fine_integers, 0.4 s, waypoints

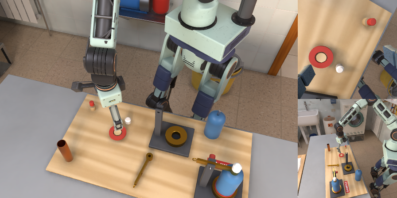R 506 4 948, -12 -16 -98, -43 -88 19, 138. Camera 820 450 1687, -46 -41 -79, -66 75 0
50567,360,94775,28786,-6729,-1158,13800

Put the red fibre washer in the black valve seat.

54049,5493,95746,29922,-9572,5,13800
